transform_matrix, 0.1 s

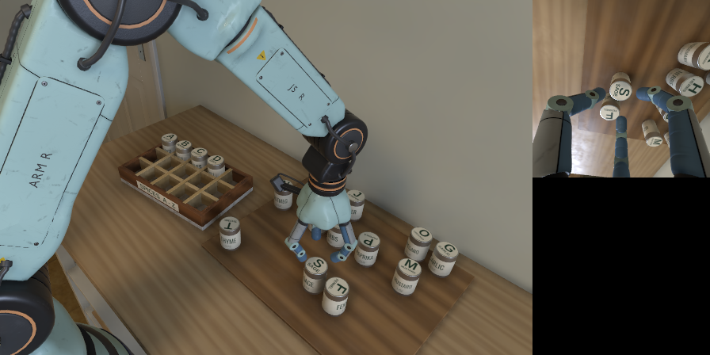R 444 -117 121, 1 0 -100, 97 -25 1, 51, tips 0 -34 146, 29 16 147, -28 17 147. Base. Camera 26 -410 678, 54 57 -62, 73 -69 1
matrix: 0.250 0.968 0.008 0.444 0.968 -0.250 0.001 -0.117 0.003 0.008 -1.000 0.121; gripper: 0.051; thumb: 0.000 -0.034 0.146; index: 0.029 0.016 0.147; middle: -0.028 0.017 0.147
base: 0.000 0.000 0.000

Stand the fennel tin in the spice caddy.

matrix: 0.276 0.961 0.007 0.437 0.961 -0.276 -0.008 -0.153 -0.006 0.009 -1.000 0.118; thumb: 0.000 -0.033 0.147; index: 0.029 0.016 0.146; middle: -0.029 0.017 0.146
